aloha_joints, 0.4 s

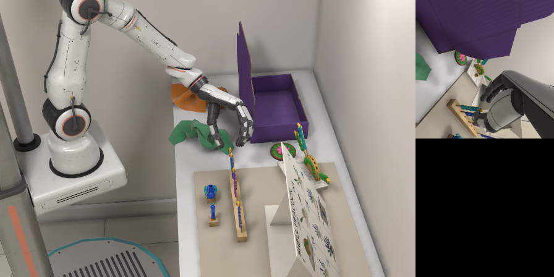R joints -5 11 131 -97 57 64, 523 -160 157, -22 -61 -76, 92 -38 4, 40, tips 30 37 177, 29 93 178, 6 102 178, -17 103 172, -39 106 155. Torso joints 538. Base. Camera -169 -1510 1440, 32 70 -64, 90 -44 -3
[-0.082, 0.197, 2.289, -1.701, 0.991, 1.121, 0.29, 0.030, 0.037, 0.177, 0.029, 0.093, 0.178, 0.006, 0.102, 0.178, -0.017, 0.103, 0.172, -0.039, 0.106, 0.155, 0.538, 0.000, 0.000, 0.000]

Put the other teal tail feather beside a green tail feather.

[-0.041, 0.242, 2.318, -1.798, 0.963, 1.231, 0.29, 0.030, 0.037, 0.177, 0.029, 0.094, 0.177, 0.006, 0.102, 0.178, -0.017, 0.103, 0.172, -0.039, 0.106, 0.155, 0.538, 0.000, 0.000, 0.000]
